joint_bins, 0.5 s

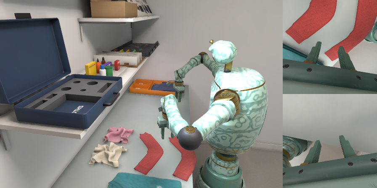R joints 126 59 -127 128 119 -85 54, 382 -261 967, -1 0 -100, 57 -82 -1, 48. L joints 77 68 -71 136 124 -117 45, 345 267 966, -1 0 -100, -87 -49 1, 44. Torso joints 316. Base. Camera 168 1193 1606, 31 -87 -38, -94 -34 0

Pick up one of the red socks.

128 128 128 127 128 128 127 112 128 127 128 128 128 128 128 102 128 106 196 144
